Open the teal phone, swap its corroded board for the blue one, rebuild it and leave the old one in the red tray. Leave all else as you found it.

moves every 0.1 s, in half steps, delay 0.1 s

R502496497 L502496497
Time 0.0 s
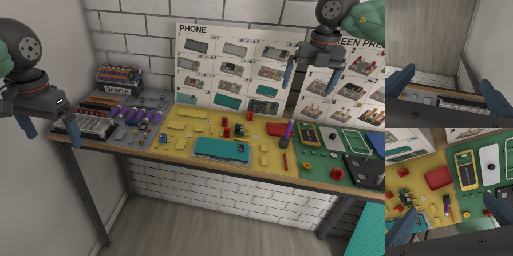C538 R586578399500600500597500476110e673542308 L423588348500600500403500524110e395540224

R500496497
R498498496500502503500
R492500494501504506500
R486500495500506510500e488508506
R478500493498508513500e486506505
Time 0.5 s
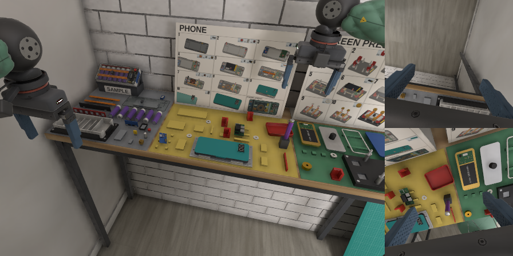C538 R584578398497600500597503474110e674542308 L423588348500600500403500524110e395540224

R472498491497510518500e488510506
R466498489496512522500e492514507
R460498487495516526500e495514506
R455494486493520530500e496512505
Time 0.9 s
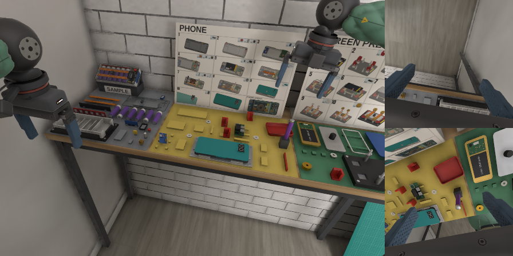C538 R577579397483599498593515466110e675543308 L423588348500600500403500524110e395540224

R451492485490522533500e498516506
R446484482488524536500e501518506 L500496497
R442480481483530540500e504520505
R440474482477532543500e504520505
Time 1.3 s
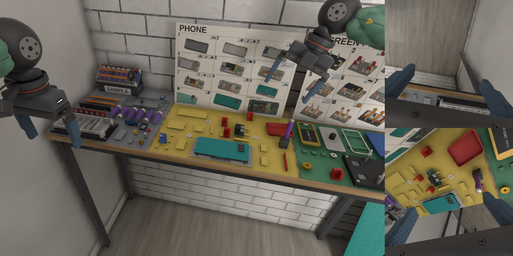C538 R566577394459591496579533449110e678544307 L423588348500600500403500524110e395540224

R439466484473534545500e504518505
R439456484469538547500e506520505
R442446486463542549500e509522504
R449440491457542550500e509526504
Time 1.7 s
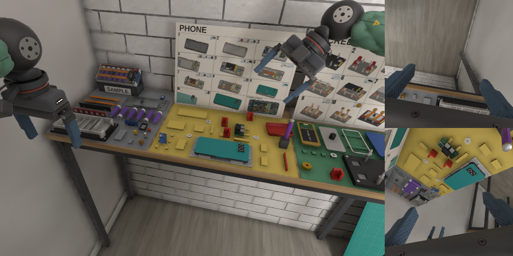C538 R552570391431572494549541423110e682546306 L422588348500600500403500524110e395540224

R455434496451544551500e509524504
R464428505443544552500e510524503
R476426512437544553500e513526502
R487426523432546554500e513526502
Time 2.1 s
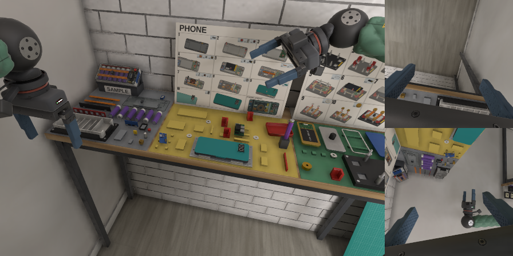C538 R543556392408540499509517402110e686548306 L422588348500600500403500524110e395540224

R499428532426546554500e513526502
R508430539425544553500e513526502
R516436542427542553500e510522503
R520440543429540551500e506516502
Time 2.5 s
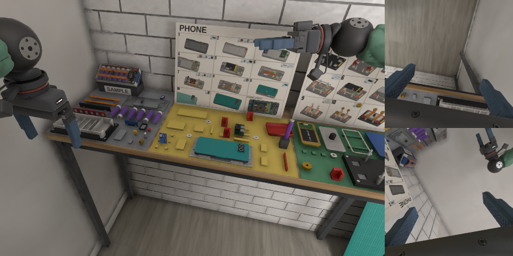C538 R543543398402510516481468407110e690550305 L423588348500600500403500524110e395540224

R524444541430540550500e504510501
R527450541435538546500e503506500
R532464537435538543500
R536482535433538542500
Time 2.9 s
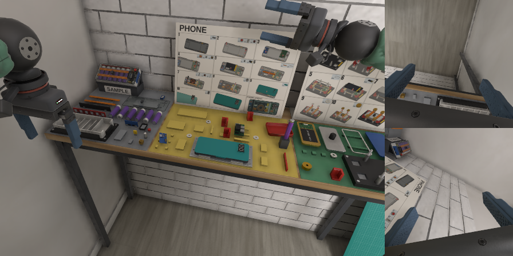C538 R547532408411491544480421442110e694550303 L422588348500600500403500524110e394540224

R537500528431536538500e497500500
R539518522432534534500e497498500
R540532513430536532500
R542544501430536530500
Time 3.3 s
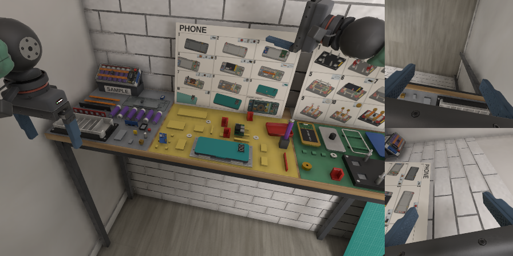C538 R556533415431499572501400500110e696550302 L422588348500600500403500524110e395540224

R538554489432534524500
R537560475433534519500
R535568461432534516500e497498500
R531570449435532513500e496500502
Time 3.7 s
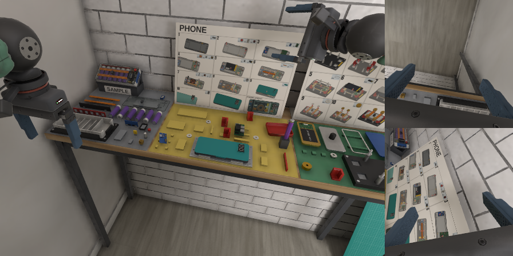C538 R564546412449528581525414545110e698547300 L423588348500600500403500524110e394540224

R530572440434530510500
R532568429436530504500
R531562423442528501500
R530556415444526498500
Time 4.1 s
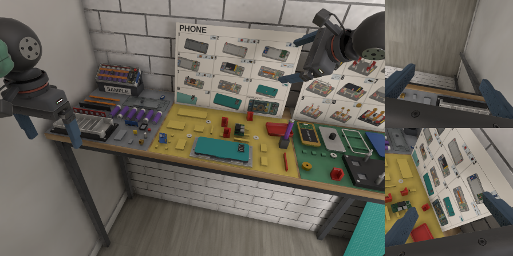C538 R569560401461557572542441569110e700546299 L423588348500600500403500524110e394540224

R529548412448522496500
R529540409449520494500
R530536407452520491500
R528528413458518489500
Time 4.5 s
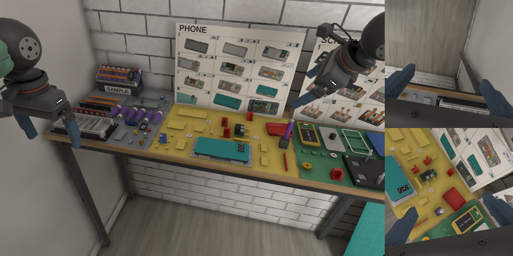C538 R576571382474583550555470578110e701544297 L423588348500600500403500524110e394540224

R528520416461516488500
R528514421464512488500
R527508425467510487500e492506507
R525504434471510488500e492508507
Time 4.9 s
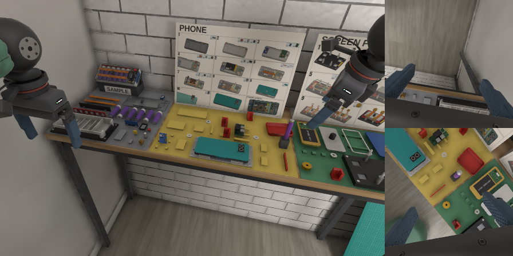C538 R581577364486595526562488577110e702542296 L422588348500600500403500524110e394540224

R522502441476508489500e491502506
R519500449480506490500e491502506
R518496456483504490500e491502506
R517496465486504492500e494504505
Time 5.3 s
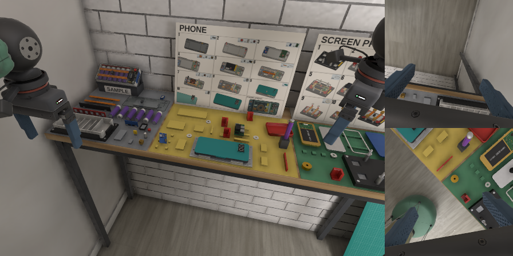C538 R586578351495599509567497574110e703542296 L423588348500600500403500524110e394540224

R512496471489504494500e492504507
R509496479494502495500
R506496489497500498500
hold
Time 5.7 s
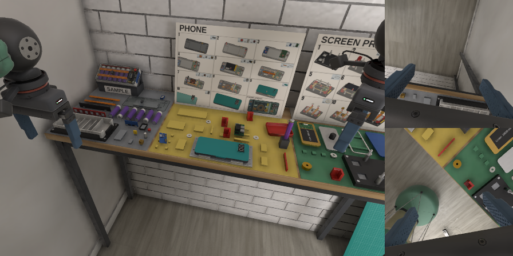C538 R588578345500600501568500573110e703542295 L423588348500600500403500524110e394540224

hold
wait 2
R502496497
R504494495
hold
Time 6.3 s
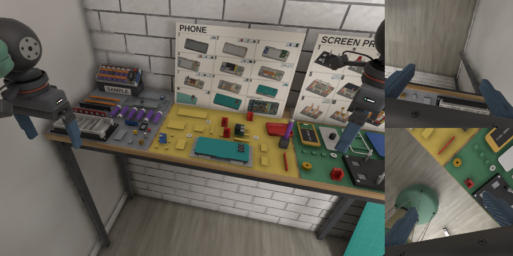C538 R588578345500600500568500573110e703542295 L423588348500600500403500524110e394540224

hold
R498498499500500500460 L504496498500502500480
R488504506502496501460 L519498505500508500500
R475510516502490504460 L538500513500514500500
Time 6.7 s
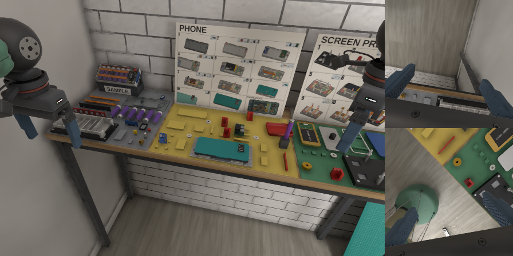C538 R588578345500600500568500573110e703542295 L423588348500600500403500525110e394540224

R459518531505484506460 L565502527500526500500
R446524542507480508475 L582502534500532500500
R448526539505482506500 L575502530502530501500
R459520527504486505500 L559500522502524501500
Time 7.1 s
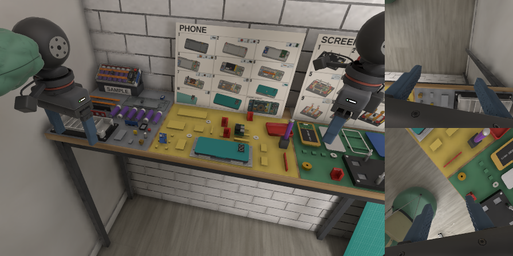C538 R580582352496600503560500580047e697546300 L435589353500600499409500541090e393548235

R467516517505488506500e467520520 L552496517501522498500e498558562
R468516519505488506500e470520517 L549498515501520498500e501546558
R469520521504486508500e470526520 L548500516500520500500e513492545
R466524522504486508500 L551500519500520500500e526434532
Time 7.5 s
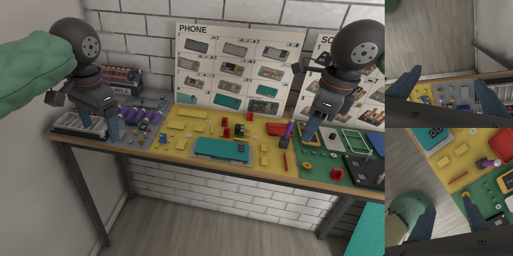C538 R572586358492600505552500585047e691550304 L447590358500600500417500556090e393557246

R468524519504488508500 L553500520501520498500e535406527
R467526520506486509500 L557498521501522498500e541404531
R462534524508484516500 L566500525500528500500e544422548
R452546527509480524500 L583502533500534500500e549434565
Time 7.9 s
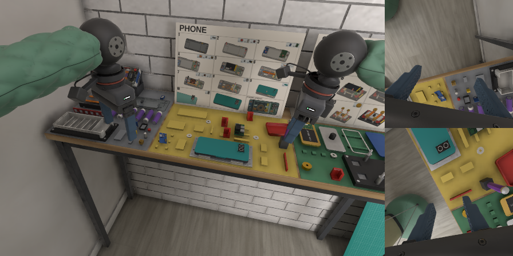C538 R563593363484598507541501591047e686558308 L460591364500600499428500570090e402537253

R451554528509478527500 L593504540501538498500e553442573
R451558525509478527500 L597504541501540498500
R461548518509482524500 L600502541501540498500
R474534511507488518500 L603502540503542500500
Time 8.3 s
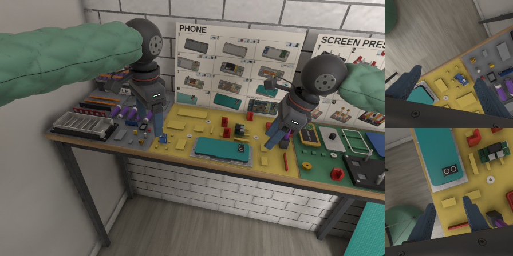C538 R554604369467594508528501596047e685570311 L476592371499600499447500585090e410528263

R488516503506494509500 L603506536503542500500
R494504498502498504500 L604512531501544498500
L604522521501546498500
R501496498 L603532510501548498500
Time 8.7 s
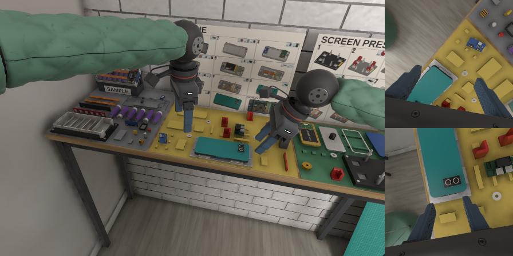C538 R550609371459591509522500598047e685578312 L501595380499600500481500598090e426518282

L598540497501546498500
L588546484501542498500
L571544479501536498500
L545530481500524500500
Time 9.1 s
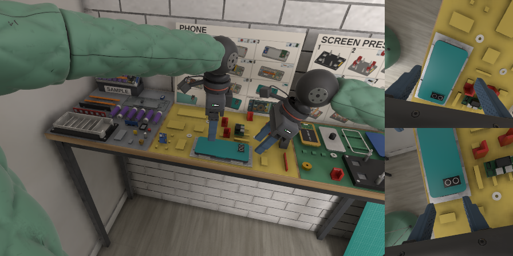C538 R550609371459591509522500597047e685578312 L519603379500600500510500599090e434517290

L525516487500514500500
hold
L504498495
hold
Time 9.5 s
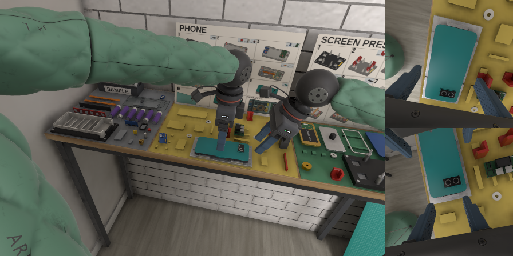C538 R550609371459591509522500597047e685578312 L525608377499600500522500597090e436517293

hold
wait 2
L501494496
hold
L502494497
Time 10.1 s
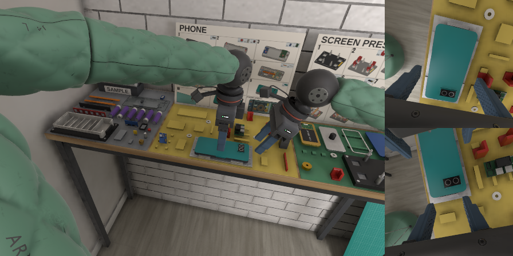C538 R550609371459591509522500597047e685578311 L525608377500600500522500598090e436517293

hold
hold
R501508498 L502510497
R498522499 L502526497
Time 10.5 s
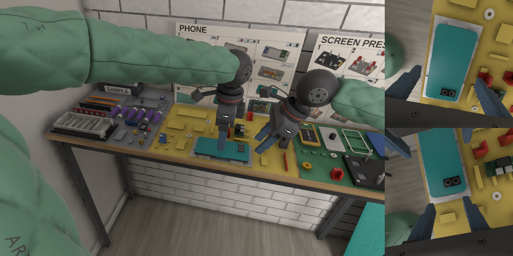C538 R550609371459591509522500597047e685578312 L525608377500600500522500598090e436517293

R497534500500498500500 L502538497501498498500
R497540500 L504540498
R496532499e489522504 L502530497
R494518498502500501500 L502516497
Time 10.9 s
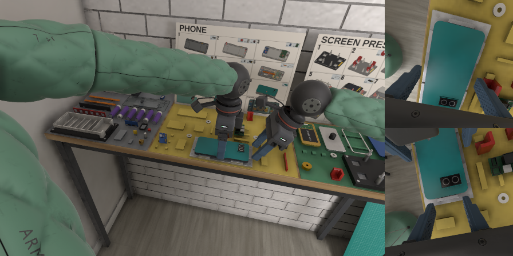C538 R549618372459591509521501598047e685583312 L526617376500600500521500598090e436520295

R493504500
R493500500 L501498498
R490498500
R486500499
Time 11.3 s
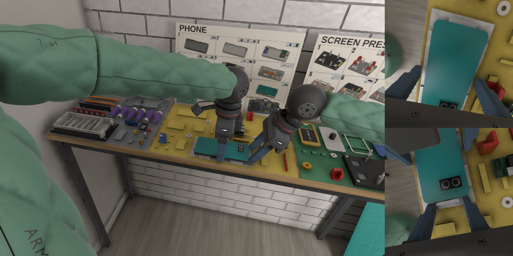C538 R548619372459591509522500598047e684583312 L526618376500600500521500598090e436521296

R480502500
R474504501 L500496497
hold
L498498499500500500474
